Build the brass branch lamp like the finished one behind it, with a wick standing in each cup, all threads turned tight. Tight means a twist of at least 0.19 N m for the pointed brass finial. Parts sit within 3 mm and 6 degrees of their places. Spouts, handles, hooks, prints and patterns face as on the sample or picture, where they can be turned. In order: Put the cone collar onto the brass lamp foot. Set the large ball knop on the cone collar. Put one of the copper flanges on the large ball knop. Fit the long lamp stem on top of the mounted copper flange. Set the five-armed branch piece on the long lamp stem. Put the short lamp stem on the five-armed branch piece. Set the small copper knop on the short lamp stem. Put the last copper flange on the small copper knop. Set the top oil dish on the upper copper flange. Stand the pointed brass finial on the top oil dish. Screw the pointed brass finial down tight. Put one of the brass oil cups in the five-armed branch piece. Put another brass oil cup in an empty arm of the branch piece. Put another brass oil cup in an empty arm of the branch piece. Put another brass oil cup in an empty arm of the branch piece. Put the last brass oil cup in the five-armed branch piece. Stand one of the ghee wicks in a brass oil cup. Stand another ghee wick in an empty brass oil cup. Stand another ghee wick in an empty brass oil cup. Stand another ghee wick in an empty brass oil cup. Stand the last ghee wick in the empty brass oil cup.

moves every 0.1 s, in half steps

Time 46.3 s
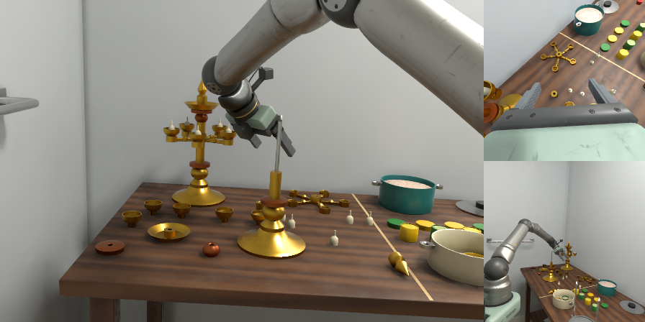C513 R522550507552571548568500427108e535476405

R562528584494494506500
R563530581496494505500
R563534581498496504500
R559538579498496504500
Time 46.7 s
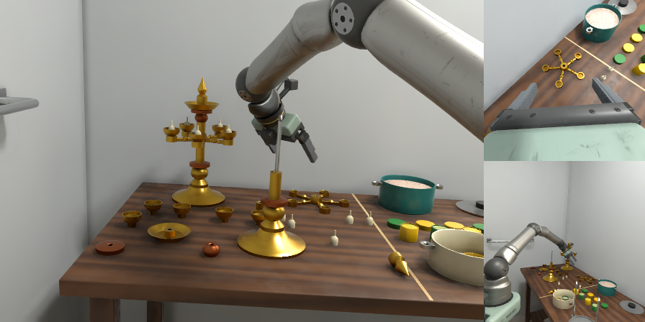C513 R536558525548574548571500429110e542482418

R558544577
R554550577502498499500
R545558575505498497500
R532564570506500494500
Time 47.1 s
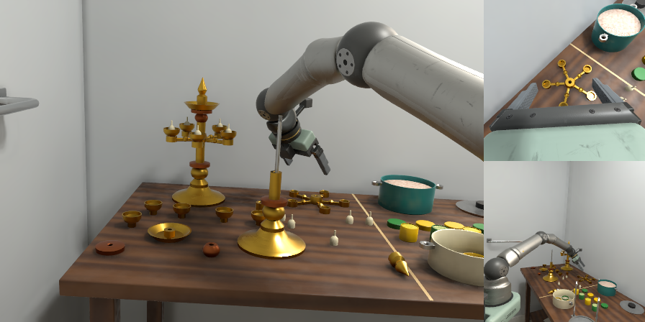C513 R546568540548573549571500430110e548496431

R519564559507502493500
R507554541508502495500
R502536522507502496500
R499516510
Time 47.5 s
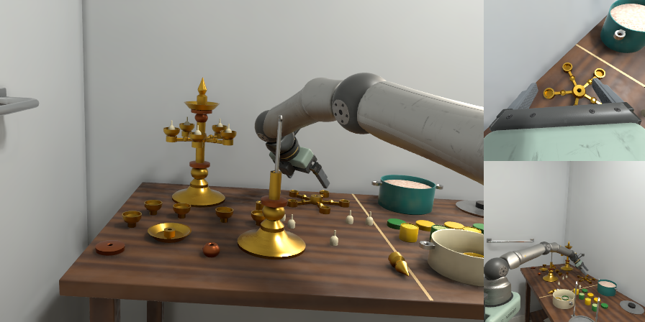C513 R549580549552568551570500429110e550515438

hold
hold
hold
hold
hold
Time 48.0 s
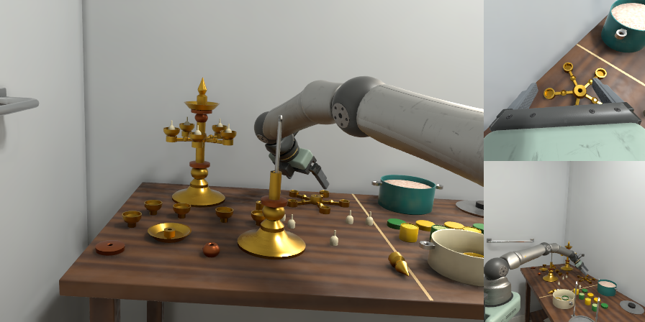C513 R549580550552568551570500429110e550517438

R500510500
R500520500
R500532500
R499536503
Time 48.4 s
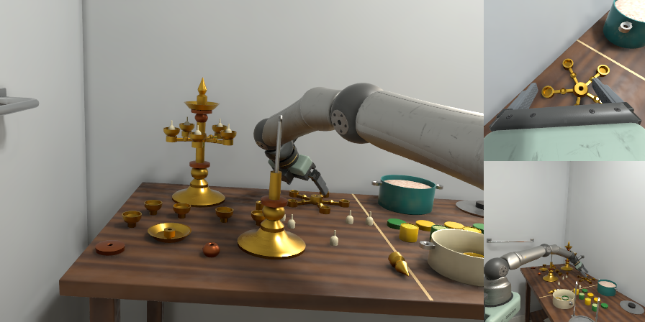C513 R548584550552568551570500429110e550519438

R499534503
R500526500
R499516498
R500508500
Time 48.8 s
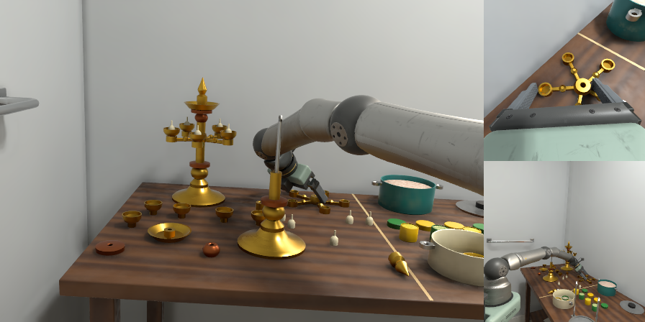C513 R548590550552568551570500429110e550524439

R500504500
hold
R500502500500500500460
R500500500500500500460
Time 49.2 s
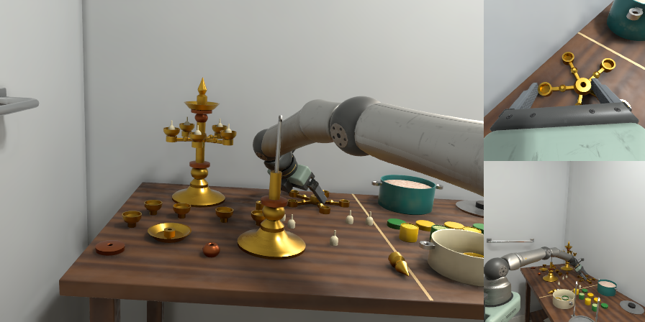C513 R548590550552568551570500429106e550525439

R500500500500500500490
R500500500500500500490
R500500500500500500490
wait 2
R502482499498500501500
R502460499497502502500
R501426494494504506500
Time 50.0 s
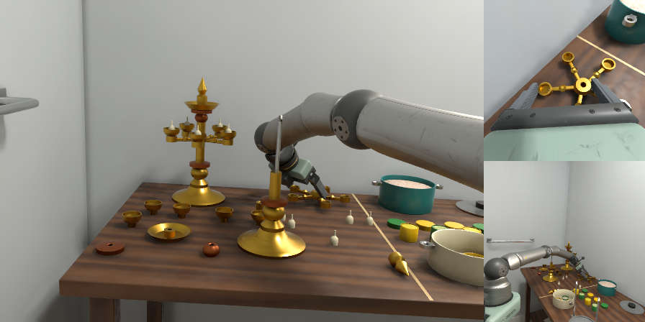C513 R549585550551570549569500428106e550522439

R496406486491506508500
R483396477493506504500
R469400470497506502500
R459402462500506500500
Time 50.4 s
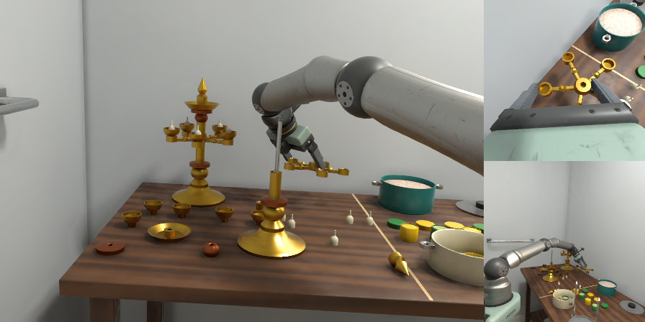C513 R544564544550574544566501425106e551509437

R455402460501506497500
R452406457501506494500
R451410456504504495500
R452412450504504495500
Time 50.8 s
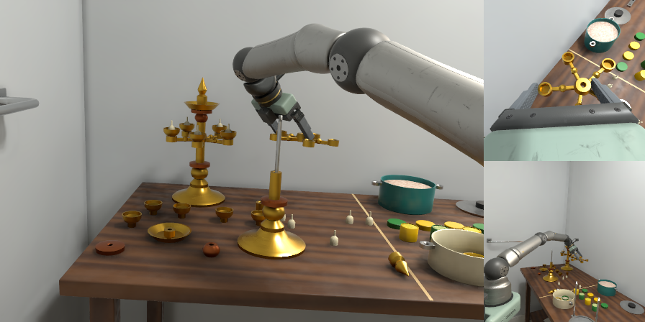C513 R533544535553572544563501422106e545498430

R451414446503506493500
R449420442503506493500
R449424438503504493500
R449430431
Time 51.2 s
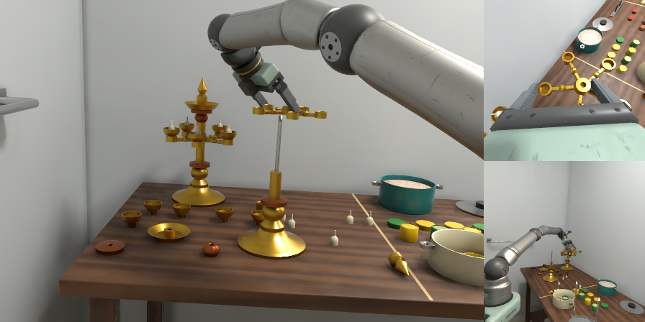C513 R524528523557569544560500420106e539491422

R450438425502502496500
R451448415502504496500
R454462408
R458476404501502497500
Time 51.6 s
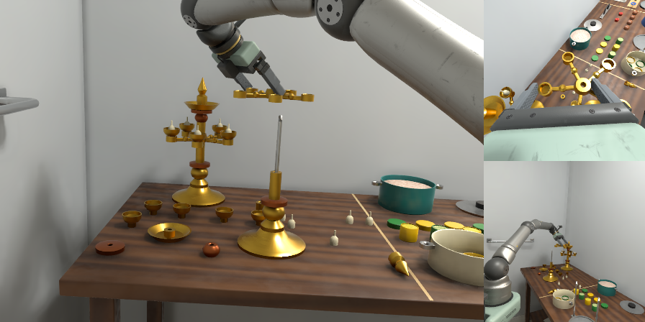C513 R512517503559568544559501419106e535480409

R462486399
R463498396e488454425
R467506395
R473512401497500499500
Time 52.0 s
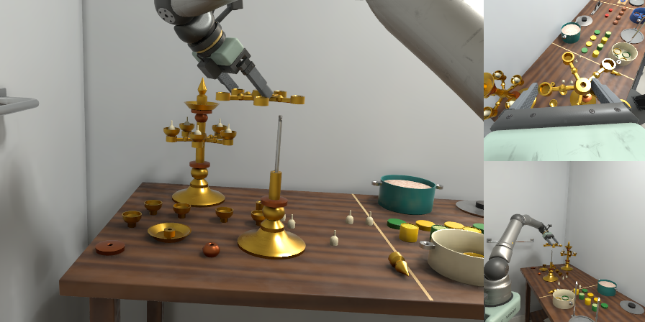C513 R505517482560567544558501419106e533468392

R478514410
R485510431497500499500
R490504454
R497502481497500499500
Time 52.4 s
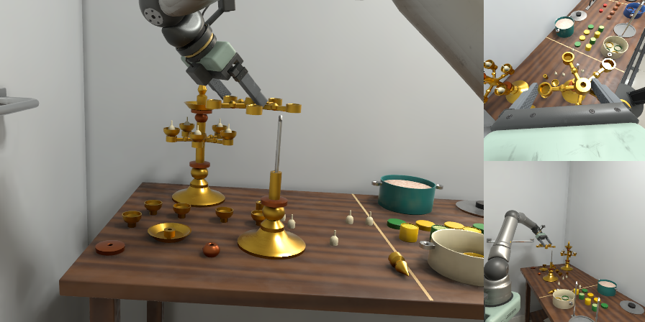C513 R501520467559568543559501419106e534463384

R498500494
hold
hold
hold
R513496509
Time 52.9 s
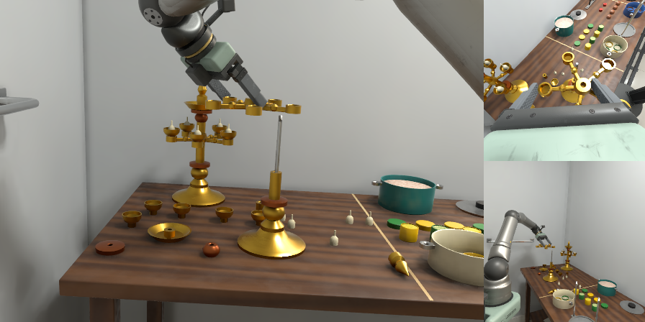C513 R501520467559568543559500419106e534463383

R527496521
R543498530
R547500534
R544500532
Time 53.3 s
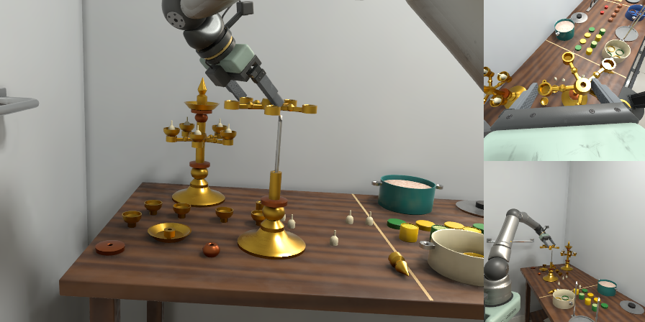C513 R509520473559568543559500419106e537460385

R535502525
R521504515
R511504507
R504504502
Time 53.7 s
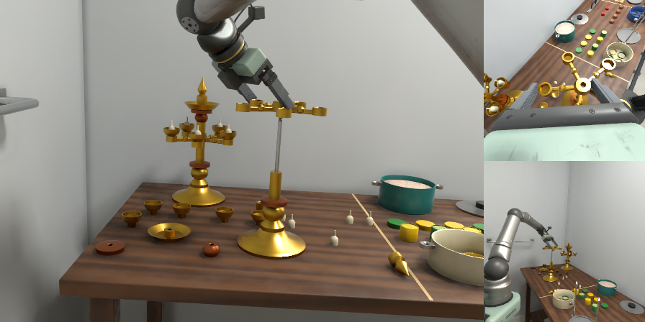C513 R515522477559568543559500419106e539459387

R502506499
R499508498
R499508498499498498500
R500508500
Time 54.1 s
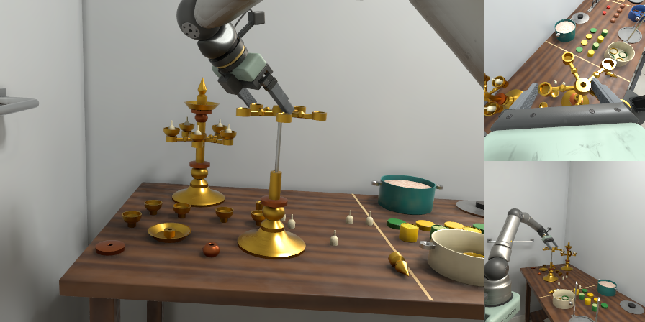C513 R515524477559568543559500420106e539460387

R501508497
R499516498
R499524498
R500538500
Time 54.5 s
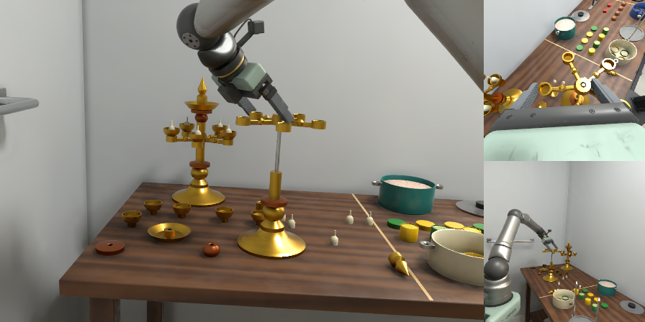C513 R515528477559568543559500419106e538461387

R500550500
R500562500
R499568498
R499560498
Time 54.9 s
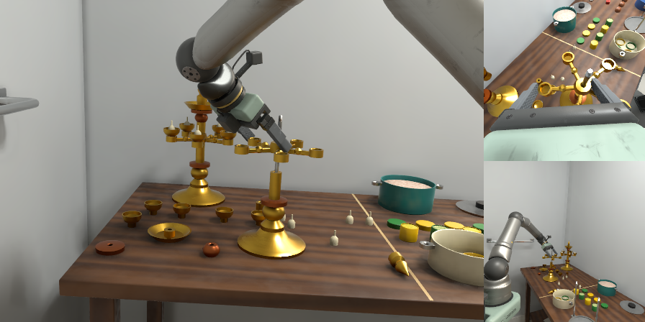C513 R515543477559568543559500419106e535465389

R499546498
R499532498
R502520499
R500512500
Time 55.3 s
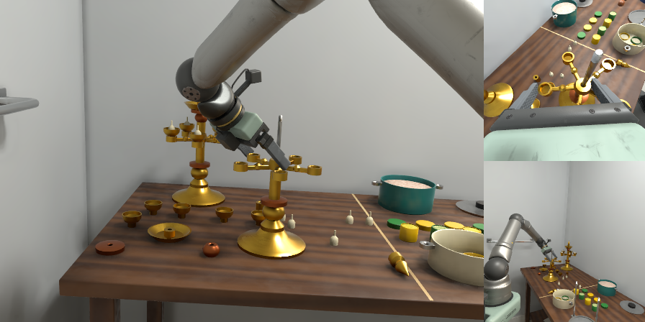C513 R515550477559568543559500419106e532468390

R500506500
R499502498
R502504499500500500510
hold
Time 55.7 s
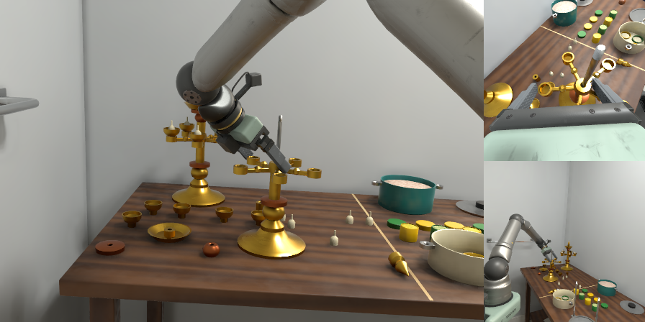C513 R515552477559568544559500419110e532468391

hold
hold
R494484494
R492462491498498501500
R503438493496496505500
